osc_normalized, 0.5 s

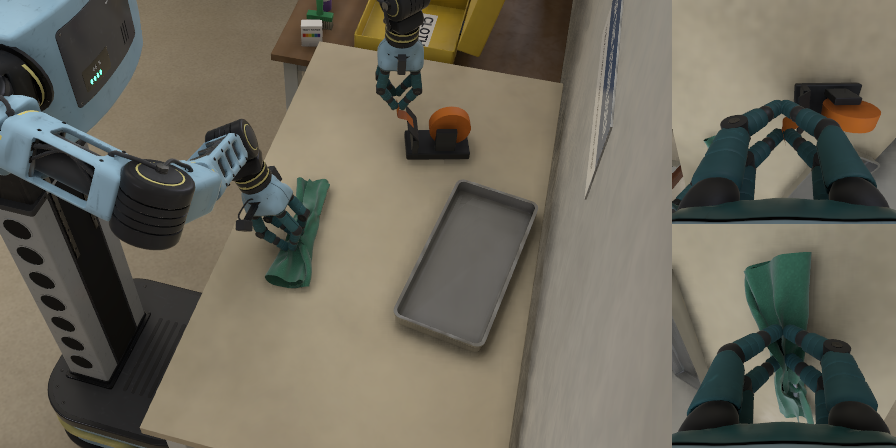R 421 -32 33, 42 -2 -91, -91 4 -42, 0, tips 19 -8 131, 19 7 130, -19 8 131, -19 -7 131. L 534 282 124, 0 0 -100, 96 27 0, 0, tips 19 2 132, 19 -7 133, -19 -7 133, -19 7 133. Base. Camera 750 -859 1145, -18 61 -77, 96 28 0

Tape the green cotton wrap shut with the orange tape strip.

[0.001, -0.001, -0.001, 0.000, 0.000, 0.000, 0.99, 0.000, 0.000, 0.000, 0.000, 0.000, 0.000, 0.000, 0.000, 0.000, 0.000, 0.000, 0.000, 0.102, 0.028, -0.006, 0.000, 0.000, 0.000, 1.00, -0.005, 0.006, 0.001, 0.000, 0.000, 0.000, 0.000, 0.000, 0.000, 0.000, 0.000, 0.000, 0.000, 0.000, 0.000]
